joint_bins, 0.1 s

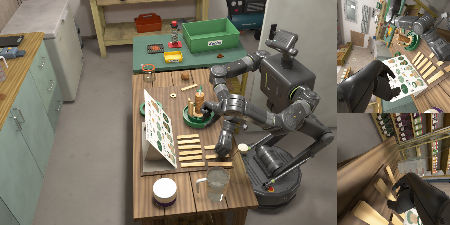R joints 98 -6 -101 79 50 -49 16, 539 206 41, 52 -12 -85, 23 97 0, 17, tips 15 24 124, 15 69 126, 6 43 74, -10 40 66, -21 39 59. L joints 111 31 -50 42 101 -99 -92, 645 251 352, 51 -13 -85, 24 97 0, 16, tips 15 -25 124, 15 -69 125, 7 -43 74, -10 -40 66, -22 -39 60. Torso joints 195. Base. Camera 1087 1158 1286, -22 -72 -66, -95 32 -4

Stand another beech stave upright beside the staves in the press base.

124 129 132 128 125 126 125 45 128 128 128 128 128 128 128 128 128 128 128 128 128 128 128 129 128 128 128 128 128 128 42 128 128 128 128 128 128 128 128 128 128 128 128 128 128 128 127 128 128 128
